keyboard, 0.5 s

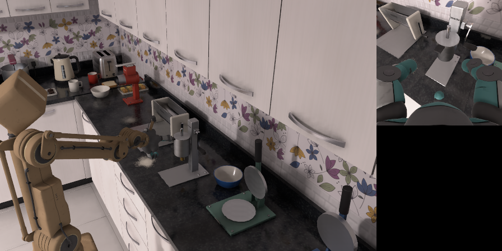R -142 836 1416, 44 52 73, 60 43 -67, 90, tips 0 -55 119, 48 28 119, -48 28 119. Camera 1098, 0 47 88, 100 1 0

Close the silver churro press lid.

> a11 r11 s18 k2 j1
